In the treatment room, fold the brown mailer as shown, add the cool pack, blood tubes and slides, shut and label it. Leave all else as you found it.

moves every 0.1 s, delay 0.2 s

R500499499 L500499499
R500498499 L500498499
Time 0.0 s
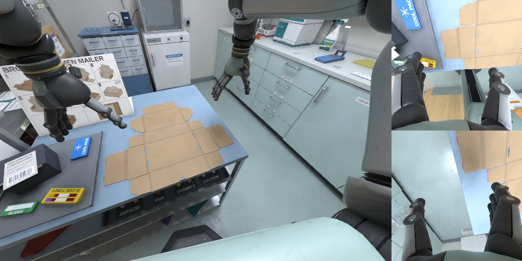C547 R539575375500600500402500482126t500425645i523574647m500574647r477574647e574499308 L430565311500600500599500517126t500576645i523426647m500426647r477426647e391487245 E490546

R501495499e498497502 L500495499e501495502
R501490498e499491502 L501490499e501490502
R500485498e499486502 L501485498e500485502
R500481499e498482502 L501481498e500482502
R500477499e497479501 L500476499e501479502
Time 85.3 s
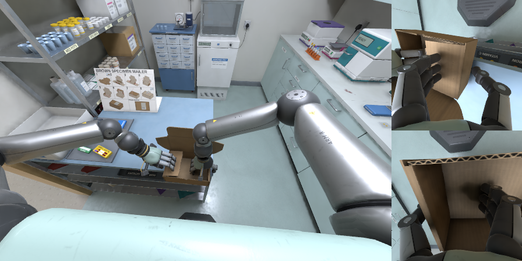C552 R510672315505600500401505510090t500446645i523554647m500553647r477554647e569561315 L465658315547588495412547509061t500540645i523461647m500461647r477461647e370571283 E505552

Ri500498500 L505515500502500524500e556496552
Ri500495500 L504516500502500521500e556491546
Ri500495501r500507499 L502511500502500513500e538492528
Le516498510
L499501499500500501500
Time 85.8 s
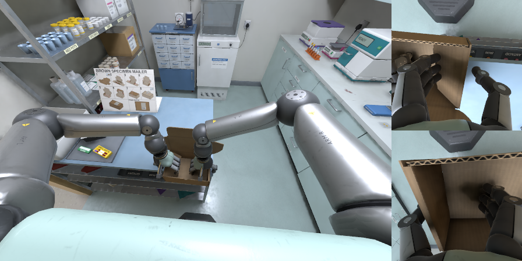C552 R510672315505600500401505510090t500446645i523556646m500553647r477553647e569562314 L467665315505600499401505510061t500540645i523461647m500461647r477461647e394570308 E505552

L498501499
Ri500498500m500500501r500503500 Lt500499500
R502503498t500503500i500496501m500496501r500495501 L499501500500500501500t500496500
R502496498t500504500i500494501m500494501r500493501 L497503500499500502500t500495500e504494504
R503493497i500494500m500495500 L496503500499500502500t500495500e505494504
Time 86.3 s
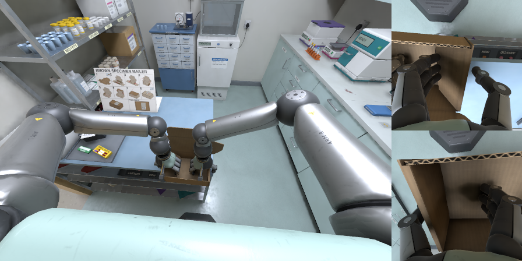C552 R510672315505600499401505510089t500446645i523552646m500552646r477560646e569562314 L467666315500600500401500511062t500540645i523460647m500460647r477460647e398570311 E505552

R504494497500500499500m500496500r500495500 L496502500500500502500t500495500e505493504
R506497495i500496500m500496500r500495500 L497502499501499502500t500495500e506494504
R507498495501500501500t500501500i500495500m500495500 L498503499501500502500t500495500e508493505
R508499496501500502500t500502500i500495500r500495500 L498503499500500503500t500495500e505498504
R508499496500500502500t500504500i500495500m500495500r500495500 L497503499t500494500e505501502
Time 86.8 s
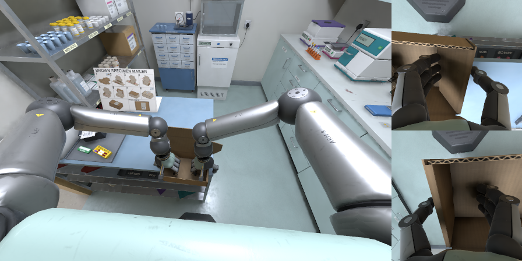C552 R512670313507600499401507510081t500449645i523546647m500547647r477553647e570560314 L465667315497600500401497510056t500535645i523461647m500460647r477460647e400566312 E505552

R507498496500500502500t500504500i500495500m500495500r500495500 L497503499500500502500t500494500
R506498496500500502500t500504500i500495500m500495500r500495500 L497503499501500502500t500494500
R506499495500500502500t500504500i500495500m500495500r500495500 L497502499501500502500t500494500
R507499495500500502500t500504500i500495500m500495500r500495500 L497502499500500502500t500494500
R507498495500500502500t500504500i500495500m500495500r500495500 L498502499499500499500t500494500
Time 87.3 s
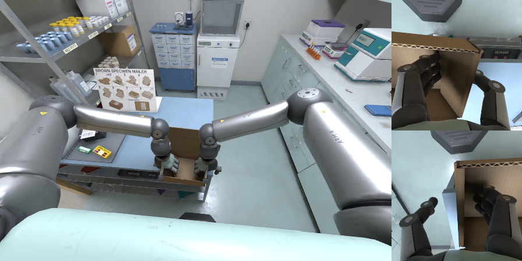C552 R515669311504600500401504510070t500452645i523539647m500540647r477545647e576560313 L463669315493600500401493510049t500527645i523461647m500461647r477460647e402566313 E505552

R507498496501500502500t500505500i500495500m500495500r500495500 L499501499499500495500t500494500
Rt500505500i500495500m500495500r500495500 L499500498499500492500t500492498i500504500m500505500r500505500
Rt500505500i500499500m500495500r500495500 L499500498499500492500t500481492i500511499m500511499r500512499
Rt500505500m500495500r500495500 L499500499499500492500t500472485i500517497m500518497r500519497
Rt500505500i500501500m500494500r500495500 L500500499500500491500t500474486i500516497m500517497r500518497
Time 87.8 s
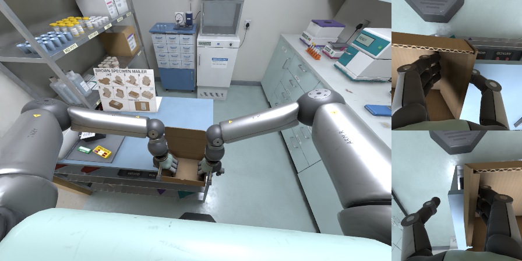C552 R518669310500600500401500510059t500457645i523534647m500534647r477539647e581559312 L462670315497600499401497510043t500522646i523461647m500460647r477460647e397566310 E505552

Rt500505500m500494500r500495500 L501499499499500491500t500479489i500517496m500518496r500518496
Rt500505500m500494500r500495500 L500499499499500491500t500482492i500517497r500517496
Rt500505500m500494500r500495500 L500499499500500494500i500516496m500517496r500517496
Rt500505500m500494500r500495500 Lt500484493i500515496m500515496r500515496
Rt500505500m500494500r500495500 Lt500485494i500513497m500513497r500513497
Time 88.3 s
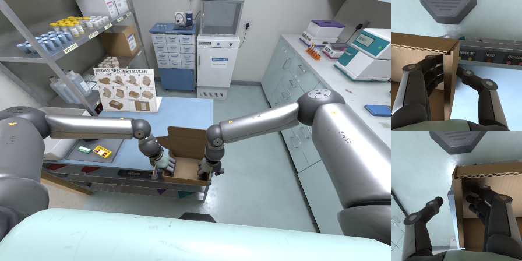C552 R518669310500600500401500510044t500464645i523533647m500525647r477532647e581559312 L462670315515599498402515510014t500505639i523474645m500473645r477473646e386567302 E505552

R502500499t500505500m500494500r500495500 Lt500486494m500511497r500511497
Rt500505500m500494500r500495500 Li500511497
Rt500506500m500494500r500495500 Lt500485493i500513496m500513496r500513496
Rt500506500m500494500r500495500
Rt500506500m500494500r500495500 Li500514496m500514496r500514496
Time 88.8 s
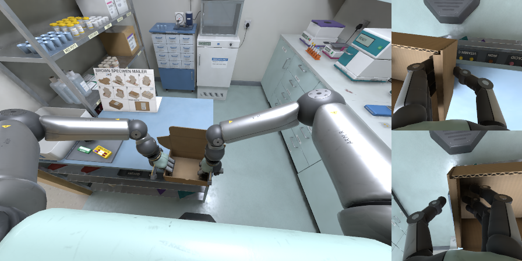C552 R518669310501600500401500510029t500470645i523533647m500517647r477525647e581559312 L462670315517599498402517510003t500500640i523479645m500479645r477479645e384567300 E505552

Rt500506500m500497500r500495500
Rt500506500m500499499r500495500
Rt500506500m500500499r500495500
Rt500506500r500495500 L502500500501500504500
Rt500506500r500495500 L503502500501500510500i500514495m500514495r500515495
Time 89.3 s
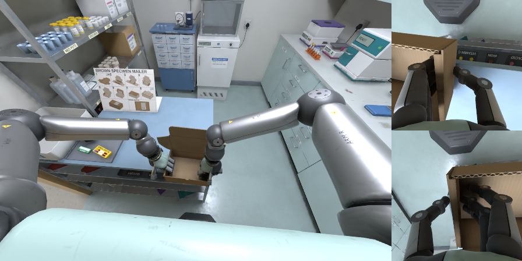C552 R518669310500600500401500510018t500477645i523533647m500513648r477519647e581560312 L462670315517599498402517510003t500500641i523480646m500480645r477479646e385567300 E505552

Rt500506500r500495500 L504503500502500513500
Rt500506500r500495500 L504503500502500514500t500483491i500515494m500515494r500515494
Rt500506500r500499500 L503503499502500515500e542496527
Rt500506500 L502505499502500514500e546492526
Rt500504498i500498499m500497499r500496498 L500506500501500510500e534494517
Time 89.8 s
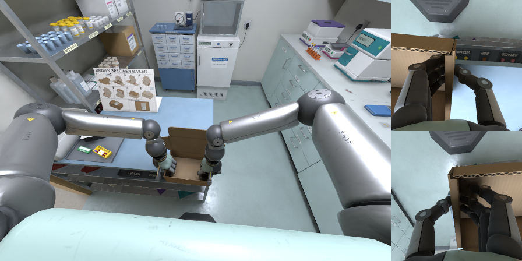C552 R518669310500600500401500510010t500486645i523533647m500513647r477512647e581560312 L463671315500600500401500510003t500502642i523481645m500480645r477480646e396568309 E505552

Rt500514493i500491499m500491497r500489496 Lt500476484i500512497m500512497r500512496
Rt500524486i500485497m500485494r500483493
Rt500527482i500484496m500483492r500481491
Rt500527483i500487496m500482492r500480491 L499506499500499501500
Ri500493498
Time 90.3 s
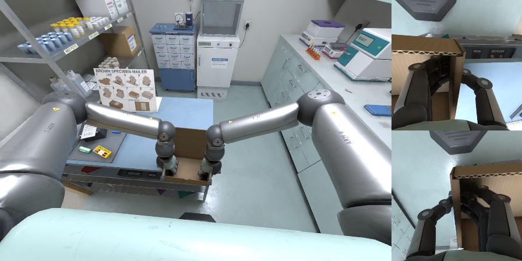C552 R518669310500600500401500510005t500490645i523529646m500512647r477512647e581560312 L463671315487599501401487511003t500502643i523481645m500481645r477481645e408564317 E505552

hold
L499508499500500502500
L499510500501500503500e513501505
L500511500501500504500e520500507
L500513500500499505500e519502507
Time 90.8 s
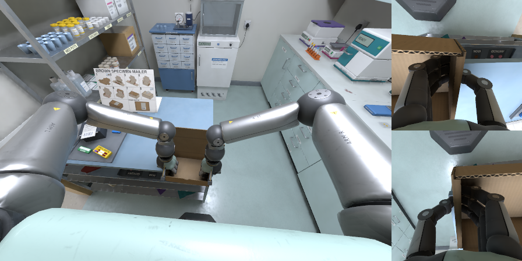C552 R518669310500600500400500509003t500491644i523515643m500512646r477511647e581560312 L463671315486599501402486510003t500502642i523481645m500481645r477480645e409564317 E505552

Le513505504
hold
hold
hold
R499497500499501500500 L498505499499499491500
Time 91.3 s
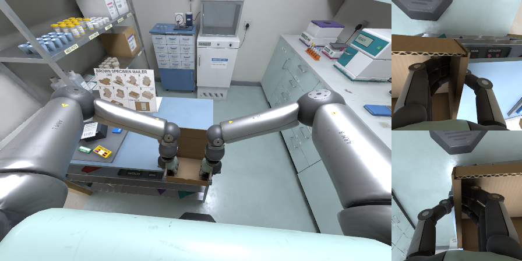C552 R518669310500600500400500509003t500491644i523515643m500512646r477511647e581560313 L463672316482598502402482510003t500503642i523482644m500481644r477481644e414562320 E505552

R499496503 L499499500498499482500
R500497513 L500498510498499485500
R501498522 L503497521500499494500e492496496
R503499527 L506498526500499499500e506495504
R505499529 L507498527e511496506
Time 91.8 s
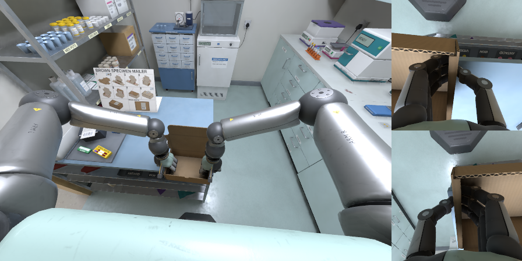C552 R519668313500600500400501509003t500491644i523514643m500512646r477511647e583559312 L464671318500600500400500509003t500502642i523481645m500481646r477480645e401561313 E505552

R503499529500500501500 L505498528
R501500529 L503499528501499500500t500477485m500513495r500515495
R501500528e493498502 L503499527
R502500526t500525485m500481492e490496503 L503499525
R502500516e493499502 L503499516
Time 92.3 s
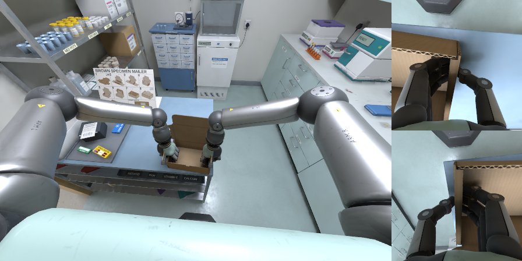C552 R520668327500600499400500509003t500491644i523515643m500512646r477510647e581558312 L464671332500600500400500508003t500502642i523482645m500481646r477479645e403560315 E505552

R501499506 L503499505500499500500
L502499499
hold
B500501500
B500507500
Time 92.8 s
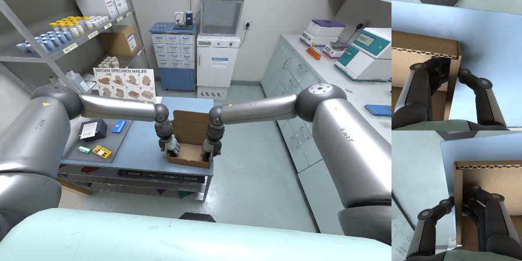C552 R521668335500600499400500509003t500491644i523515643m500512647r477511647e579556312 L465671339500600500400500508003t500502642i523483645m500481645r477479645e407559316 E505552

R499500499i500497499 B500520500
B500534500
R494499499500500499500 B500546500
B500554500
B500559500
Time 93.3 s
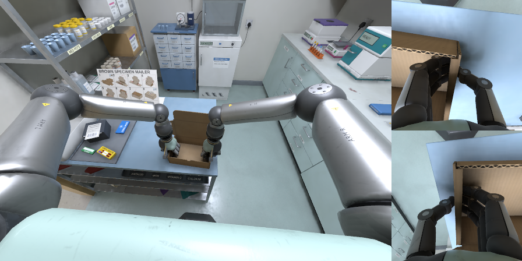C552 R520668335499600499400499509003t500491644i523515643m500512647r477510647e579556312 L464670339499600500400499508003t500502642i523483645m500481645r477479645e406559316 E505552

B500558500
B500554500
B500546500
B500536500
B500524500
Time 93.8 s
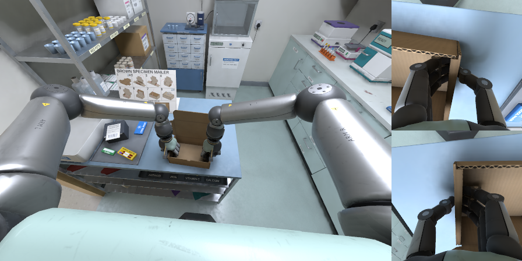C552 R521668335500600499400500508003t500491644i523515643m500512647r477510647e583556312 L466671339500600500400500508003t500502642i523483645m500481645r477479645e410559316 E505552

hold
B500502500
hold
Rt500525486r500481492 Lt500478486i500511496 B500502500
B500504500
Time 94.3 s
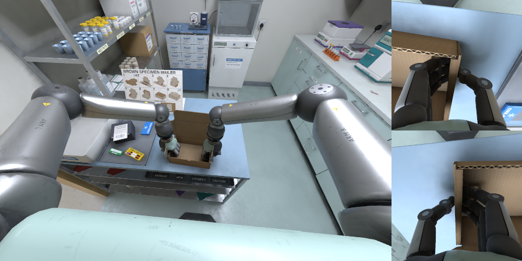C552 R521668335500600499400500508003t500491644i523515643m500512647r477510647e580556312 L466671339500600500400500508003t500502642i523483645m500481645r477479645e407559316 E505552

B500506500
B500506500
B500507500
B500507500
B500508500
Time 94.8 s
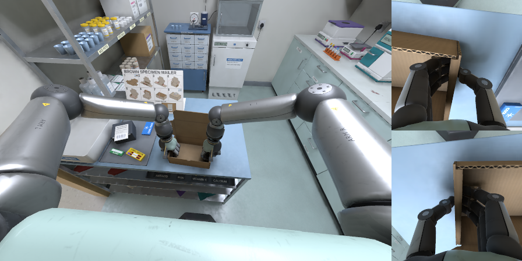C552 R521668335500600499400500508003t500491644i523515643m500512647r477510647e580556312 L465671339500600500400500508003t500502642i523483645m500481645r477479645e407559316 E505552

B500508500
B500509500
Rt500525486i500496498m500481491 B500510500
B500511500
B500511500
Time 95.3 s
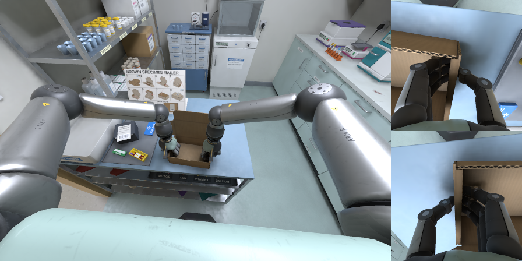C552 R521668335500600499400500508003t500491644i523515643m500512647r477510647e580556312 L465671339500600500400500508003t500502642i523483645m500481645r477479645e407559316 E505552

B500510500
B500510500
B500511500
B500511500
Lr500516494 B500511500
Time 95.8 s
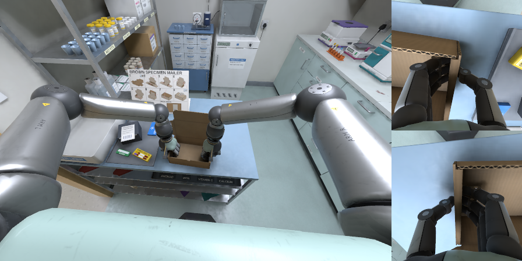C552 R521668335500600499400500508003t500491644i523514642m500512647r477510647e580556312 L465671339500600500400500508003t500502642i523483645m500481645r477479645e407559316 E505552

B500510500
B500510500
B500509500
B499509500
B499508500
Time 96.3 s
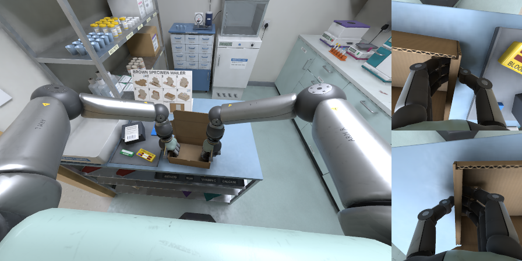C552 R521668335500600499400500508003t500491644i523514642m500512647r477510647e579556312 L465671339500600500400500508003t500502642i523483645m500481645r477479645e407559316 E505552

B500507500
B501506500
B500505500
B500505500
B500504500
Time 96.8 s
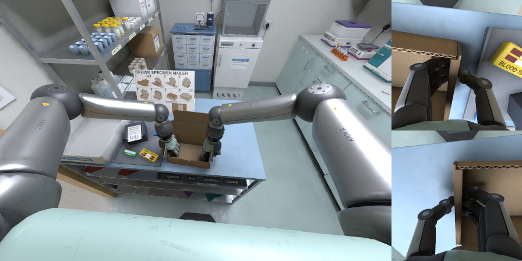C552 R521668335500600499400500508003t500491644i523514642m500512647r477510647e580556312 L465671339500600500400500508003t500502642i523483645m500481645r477479645e407559316 E505552

Lt500479487m500513495
B500501500
hold
hold
Rt500524487 B500502500
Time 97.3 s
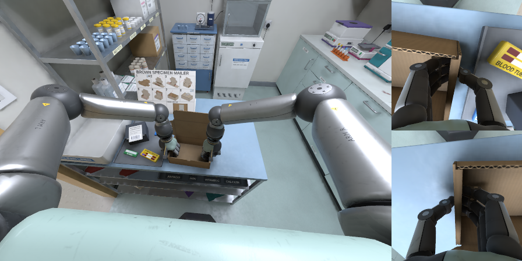C552 R521668335500600499400500508003t500491644i523514642m500512647r477510647e579556312 L465671339500600500400500508003t500502643i523483645m500481645r477480645e407559316 E505552

B500503500
B500504500
B500504500
B500505500
B500505500
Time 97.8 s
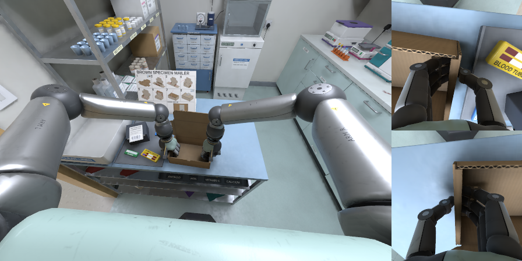C552 R521668335500600499400500508003t500490644i523514642m500511647r477510647e579556312 L465671339500600500400500508003t500502643i523483645m500481645r477480645e407559316 E505552

B500505500
B500504500
B500504500
B500504500
B500503500
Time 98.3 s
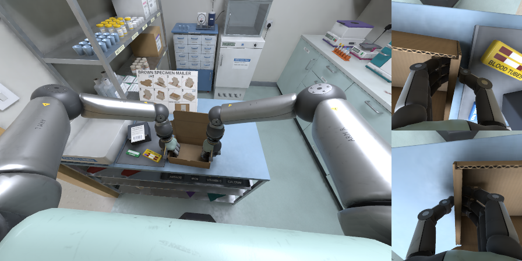C552 R521668335500600499400500508003t500490644i523514642m500511647r477510647e580556312 L465671339500600500400500508003t500502643i523483645m500481645r477480645e407559316 E505552

B500502500
hold
hold
R501499499500500500500t500523488r500483492 L501499499500500500500t500480488
R501500499t500511495i500498499m500491497r500491497 Lt500490495i500505498m500506498r500508497
